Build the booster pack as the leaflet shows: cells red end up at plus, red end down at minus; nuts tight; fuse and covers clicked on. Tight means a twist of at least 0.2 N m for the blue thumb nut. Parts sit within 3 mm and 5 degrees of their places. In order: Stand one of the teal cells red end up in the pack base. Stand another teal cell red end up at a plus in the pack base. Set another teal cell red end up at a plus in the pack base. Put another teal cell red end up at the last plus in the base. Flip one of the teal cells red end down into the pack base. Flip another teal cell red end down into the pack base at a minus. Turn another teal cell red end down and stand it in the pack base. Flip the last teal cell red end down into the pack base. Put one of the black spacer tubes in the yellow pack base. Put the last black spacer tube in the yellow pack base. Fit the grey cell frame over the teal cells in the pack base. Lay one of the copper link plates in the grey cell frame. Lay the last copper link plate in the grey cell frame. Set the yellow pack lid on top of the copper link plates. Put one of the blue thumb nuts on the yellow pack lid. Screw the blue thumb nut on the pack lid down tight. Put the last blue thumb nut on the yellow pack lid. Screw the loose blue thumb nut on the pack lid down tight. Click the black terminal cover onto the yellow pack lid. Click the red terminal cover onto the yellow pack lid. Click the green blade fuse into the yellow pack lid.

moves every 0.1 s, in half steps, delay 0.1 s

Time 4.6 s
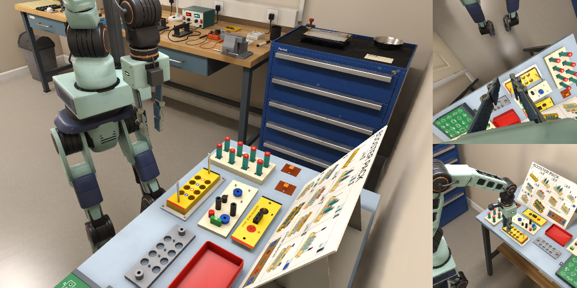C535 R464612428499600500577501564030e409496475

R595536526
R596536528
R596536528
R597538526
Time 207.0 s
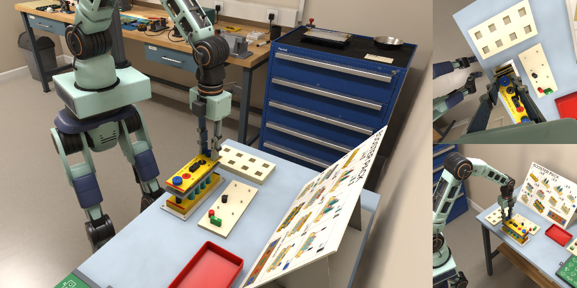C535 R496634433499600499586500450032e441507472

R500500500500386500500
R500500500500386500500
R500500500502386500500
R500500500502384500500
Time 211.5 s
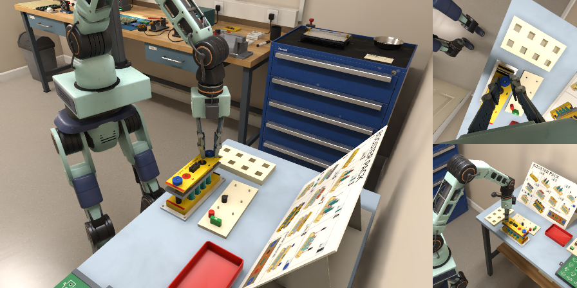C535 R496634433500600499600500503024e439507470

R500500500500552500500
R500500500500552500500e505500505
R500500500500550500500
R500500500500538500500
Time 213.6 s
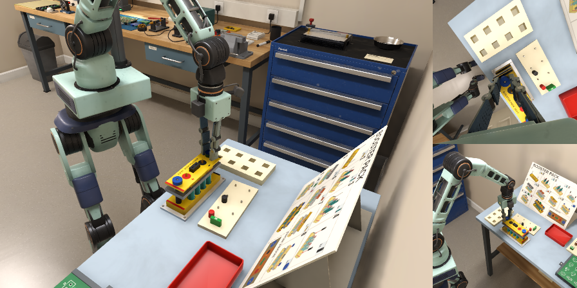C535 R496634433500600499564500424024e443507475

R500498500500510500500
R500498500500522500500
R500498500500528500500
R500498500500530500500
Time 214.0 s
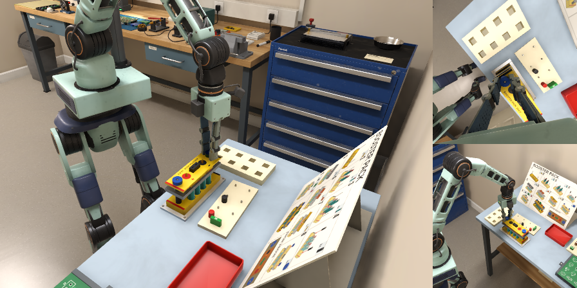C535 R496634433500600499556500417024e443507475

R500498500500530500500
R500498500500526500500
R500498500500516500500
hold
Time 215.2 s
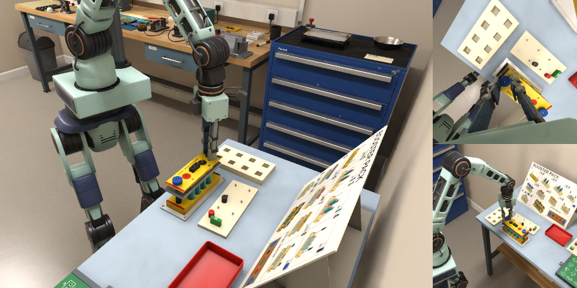C535 R496634433500600500540500408024e444507477

hold
hold
R500492500
R500478500
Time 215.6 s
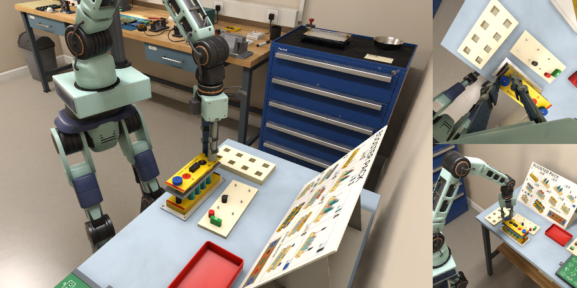C535 R496633433500600500539500408032e444507477

R504470491500492500492
R511474476500478500500
R521486455500456500500
R532502433500436500500
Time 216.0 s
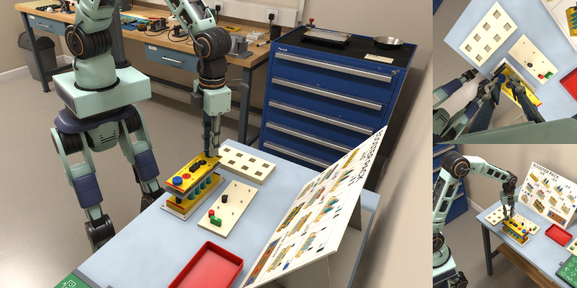C535 R498628428500600499554500416024e443507475

R539522418500424500500
R537544420500424500500
R530558435498436500500
R521566457498458500500
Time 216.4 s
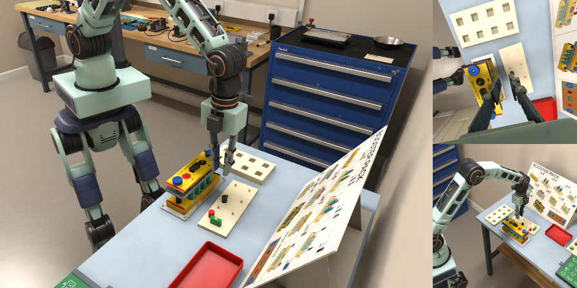C535 R505636411499600500590501456024e449520460

R510560480498478498500
R504548493
R500528500
hold
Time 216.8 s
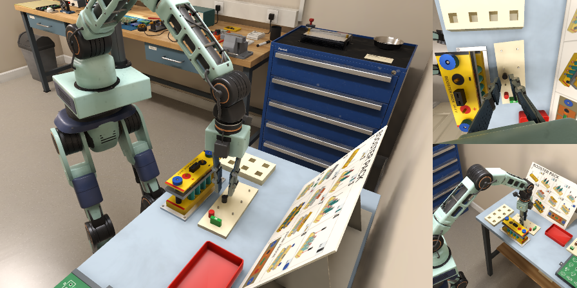C535 R507646409499600499594500465024e452526456

R500502500
R500498498500500500500
R500500500
hold
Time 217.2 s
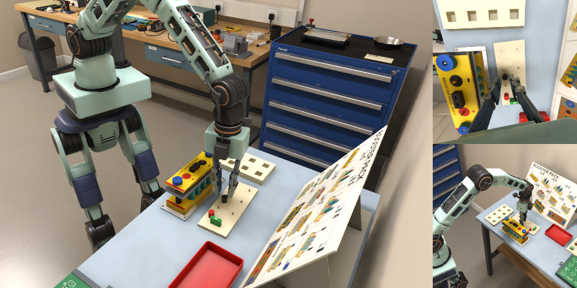C535 R507647409499600499594500465024e452526456

hold
R502510500500498500500
R502524500
R502530500500498500500
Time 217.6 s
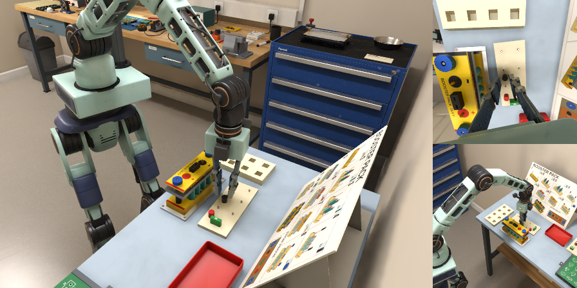C535 R507649409499600499594500465024e453528455

R500526500e502512490
R500514502e500506492
hold
R500500500
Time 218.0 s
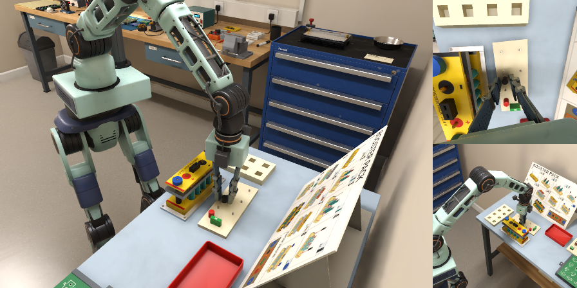C535 R507653409499600499594500466024e453529454

R498500500500500500484
hold
hold
hold
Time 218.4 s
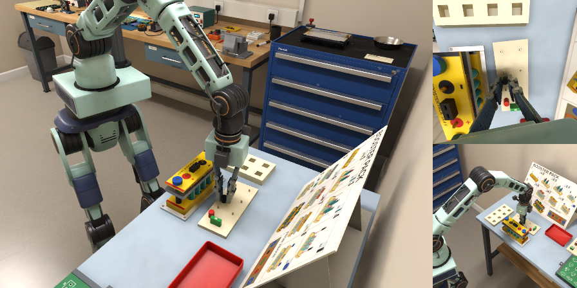C535 R507653409499600499594500466015e453529454

hold
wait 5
R502502500
hold
hold
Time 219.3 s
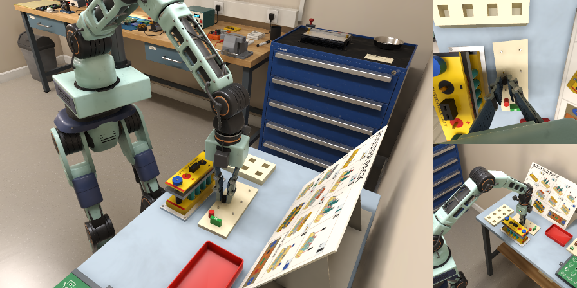C535 R507653409499600499594500466014e453529454

R500488500
R500474500
R495450503
R490432510
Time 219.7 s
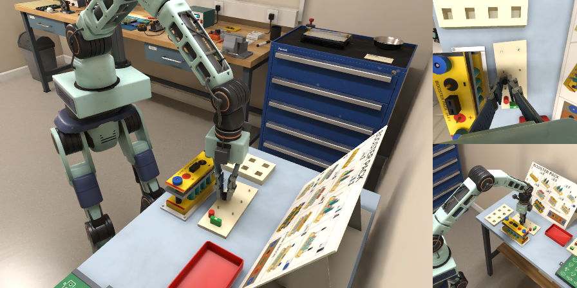C535 R507647409500600499594500466014e451526455

R479422522500498500500
R469424532
R459432543502498502500
R451444549502496502500
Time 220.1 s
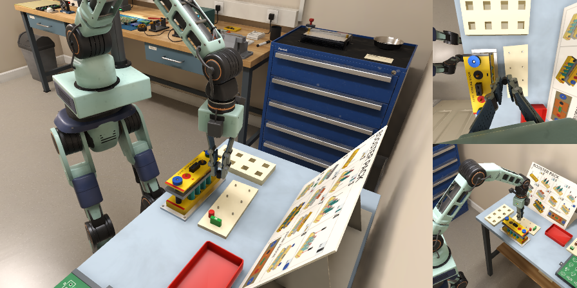C535 R501631416500600499594500467014e443513463

R451464549
R456484544502498502500
R472504529502498502500
R487514514
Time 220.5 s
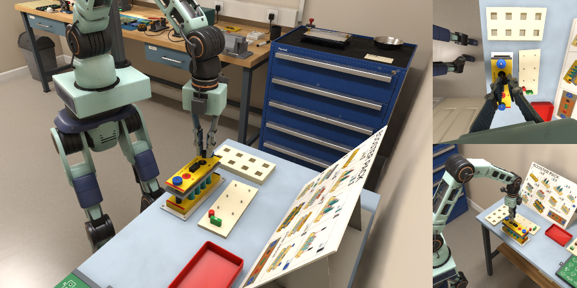C535 R492626425499600499595500469014e436505470

R495512505
hold
hold
hold
R502504500
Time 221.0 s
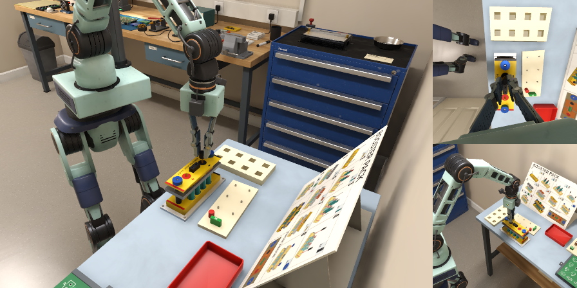C535 R491628426499600499595501469014e436505470

R502508500500500498500
R500510500
R500510500
R500510500
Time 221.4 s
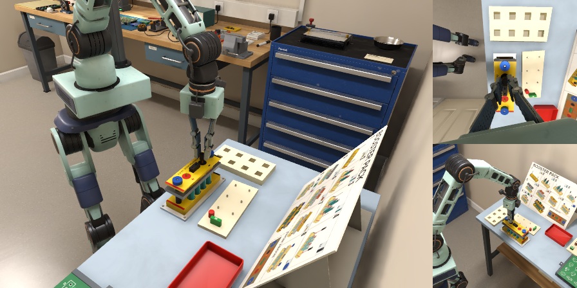C535 R491630426500600499595500469014e437506469

R500512500
R500512500
R500510500
R500510500
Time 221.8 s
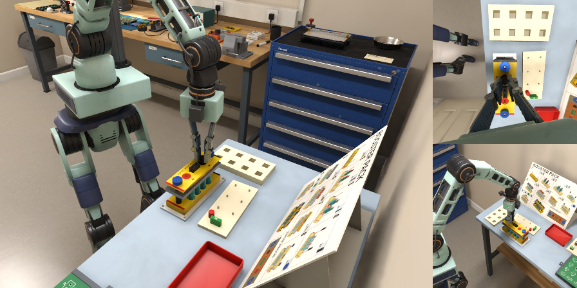C535 R491632426500600499595500469014e438507469

R500500500
hold
hold
hold
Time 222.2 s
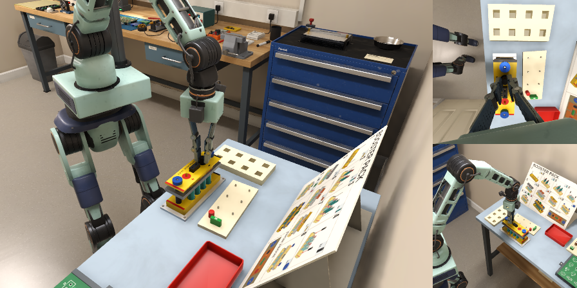C535 R491632426500600499595500469014e438507469

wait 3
R500502498
R500506498
R500510500
R500514500
R500518500
R500522500
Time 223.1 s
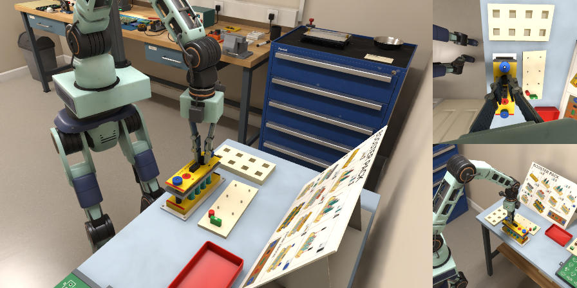C535 R491632426500600499595500469014e438507469

R500528500
R500502498
hold
hold
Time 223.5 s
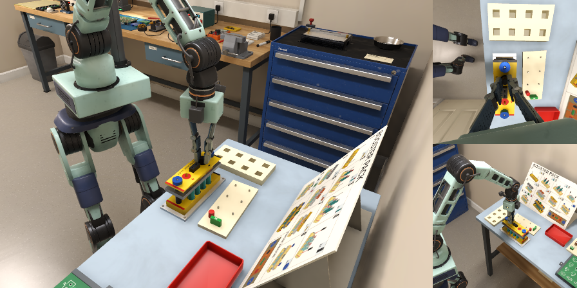C535 R491633426500600500595500469014e438507469

hold
hold
hold
R500498500
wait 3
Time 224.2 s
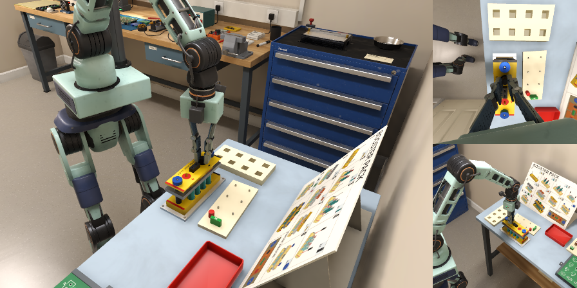C535 R491633426500600499595500469014e438507469

hold
R500498500500500500510
hold
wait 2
R500494500
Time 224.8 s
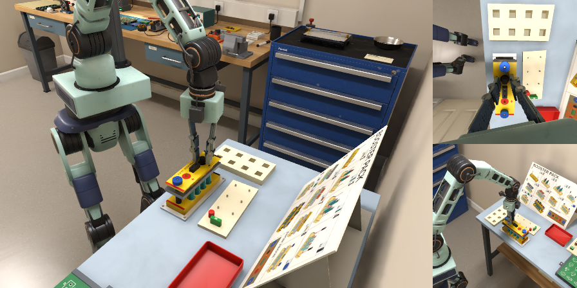C535 R491632426500600499595500469024e438507469

R500482500
R502476490500498500500
R506480473500494500500
R513492448500488500500
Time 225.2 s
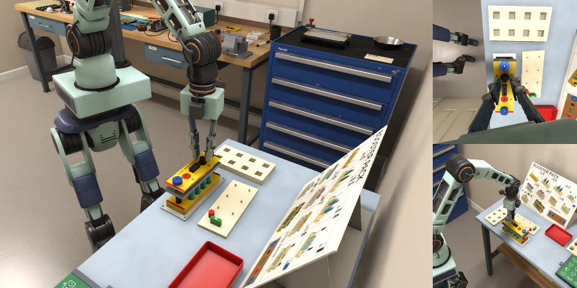C535 R492628424500600499596500470024e437506469

R520504420500484500500
R523520407502482502500
R521538406500480502500
R519554418498482500500
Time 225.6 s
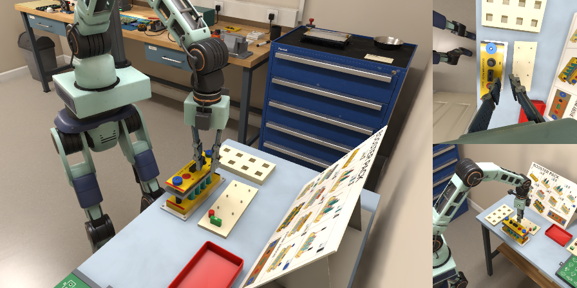C535 R496631407499600500598501482024e442517457

R515568436498486498500
R510566459498492498500
R506552481498496500500
R503530495
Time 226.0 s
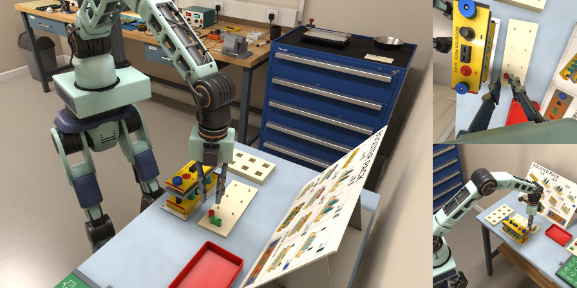C535 R498644395499600500600501491024e446529448

R502512500
hold
hold
R498512502
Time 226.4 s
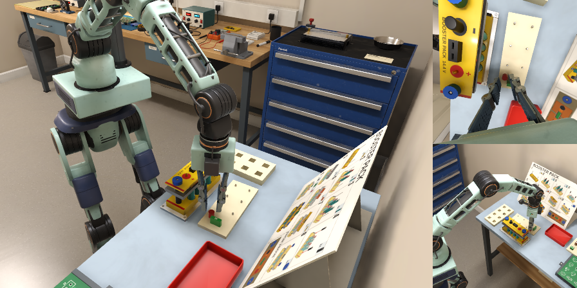C535 R498647394499600499600501492024e447529448

R498524502500500498500
R498530500
R500526500
R500514500
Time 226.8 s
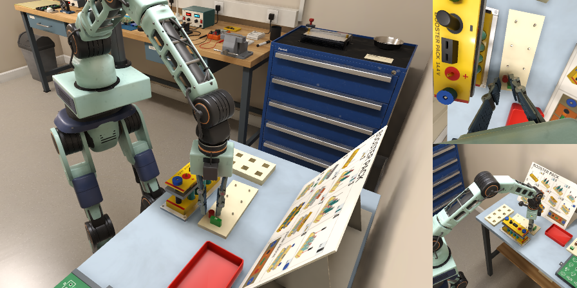C535 R498652395500600500600500492024e447532446

hold
R500500500
R500500500500500500483
hold
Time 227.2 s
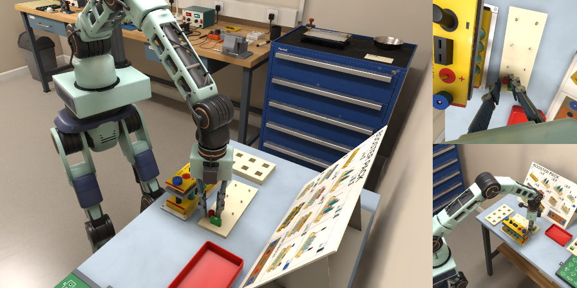C535 R498653395500600500600500492024e447532446

hold
hold
hold
hold
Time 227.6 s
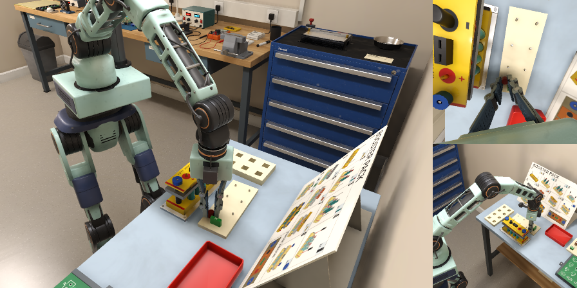C535 R498653395500600500600500492015e447532446

hold
hold
R500488500
R500472502
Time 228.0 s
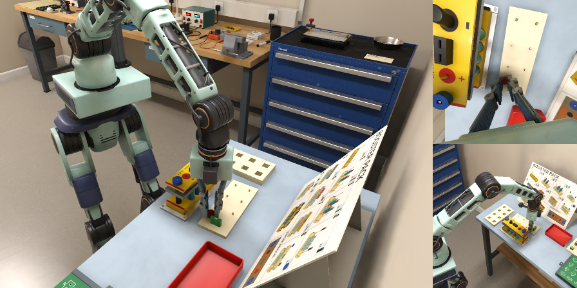C535 R498652395500600500600500492014e447532446

R495450505500502500500
R490434510500504500500
R478424520500510500500
R467422530500514502500
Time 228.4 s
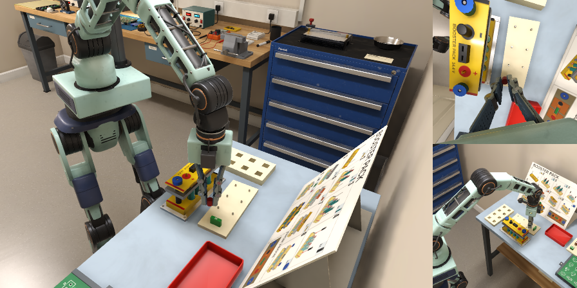C535 R496639397500600499599500488014e443522451

R455430540500516502500
R450444547502518500500
R450466547502520500500
R455484542502518502500
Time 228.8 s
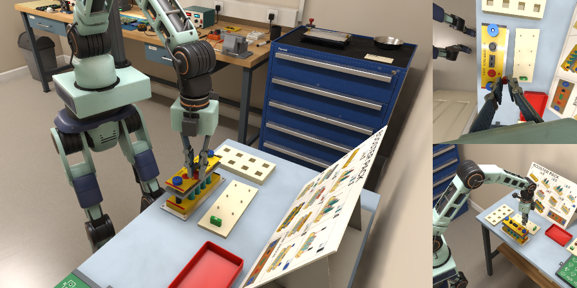C535 R485626407500600499597499474014e435509462

R470504528502512502500
R485514513e492496498
R495512503
hold
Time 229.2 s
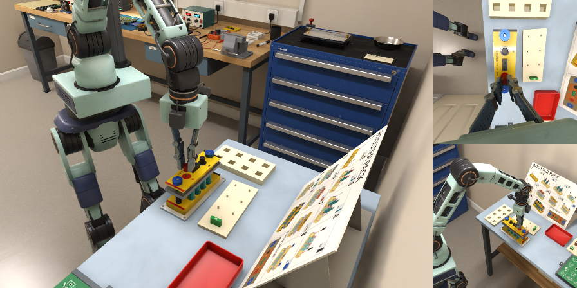C535 R481628410499600499595500469014e433507464

hold
hold
R502502500
R502506502
R502510502500500498500
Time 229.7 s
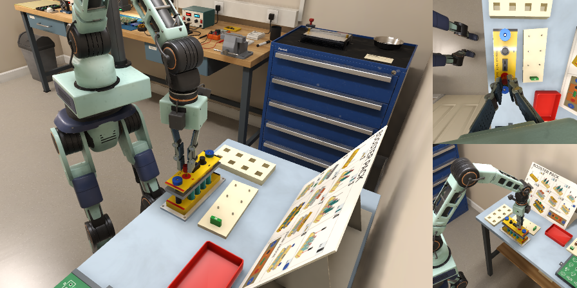C535 R481628411499600499595500469014e433507464

R500512500
R500512500
R500512500
R500510500
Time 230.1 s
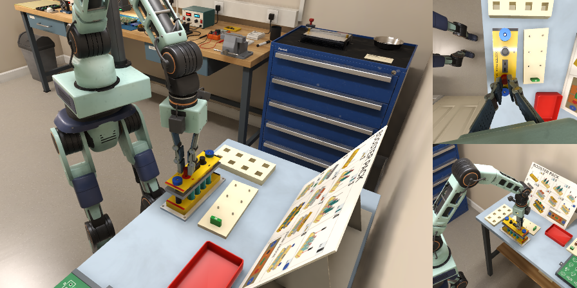C535 R481631411500600499595500469014e433508462

R500510500
R500510500
R500508500
R500500500
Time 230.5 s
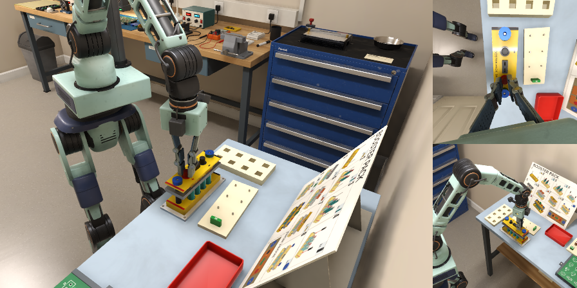C535 R481632411500600499595499469014e434508462

hold
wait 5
R500504500
R500508500
R500512500
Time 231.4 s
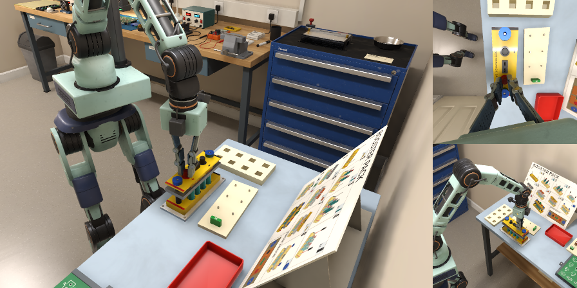C535 R481632411500600499595500469014e434508462

R500516500
R500522500
R500526500
R502502498
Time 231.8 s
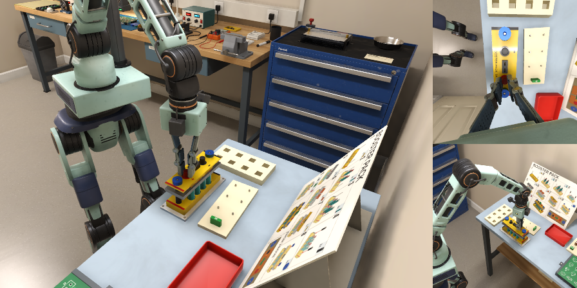C535 R481633411500600499595499469014e434509462

hold
hold
R500500500
hold
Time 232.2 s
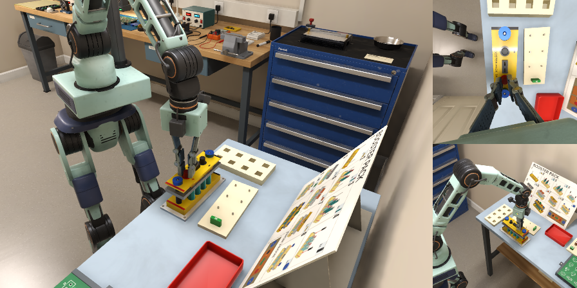C535 R481633411500600499595500469014e434509462

hold
R500500502
R500498502
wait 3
R500498500502500500510
hold
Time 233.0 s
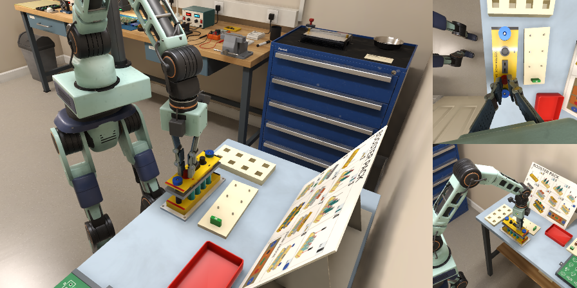C535 R481633411500600500595500469014e434509462

R500498500500500500500
hold
R500494500
R500480500
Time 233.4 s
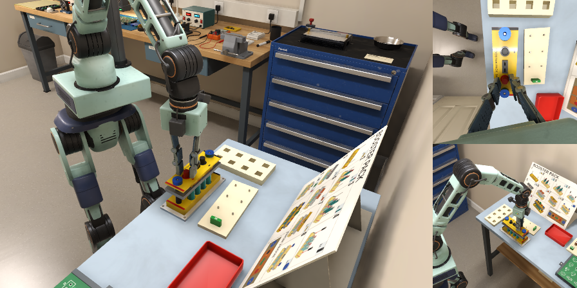C535 R481632411500600500595500469025e434508462

R507472493500488500494
R518476481500468500500
R530494465500440502500
R543510450500412502500
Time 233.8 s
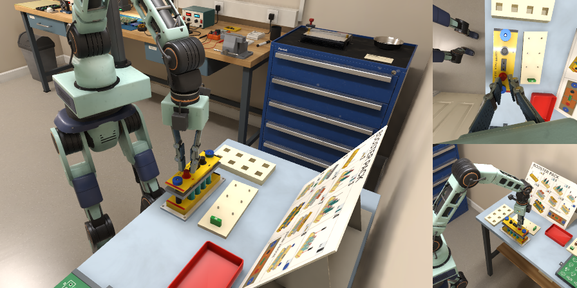C535 R484627408500600500599500486019e434510460

R553528439500396500500
R558544434500388500500
R556554438500392500500
R547562448498408498500
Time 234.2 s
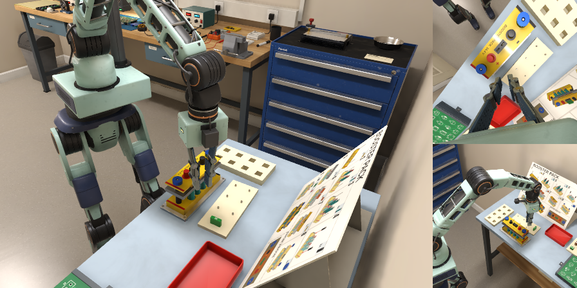C535 R495634395498600500580502559019e439526445

R532558464498434498500
R516546481498466498500
R507530493498486500500
hold
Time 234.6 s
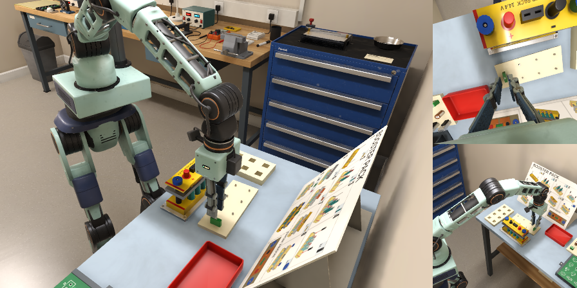C535 R501645388498600500550501587019e442536439

hold
R500500500
hold
R500508500500500498500
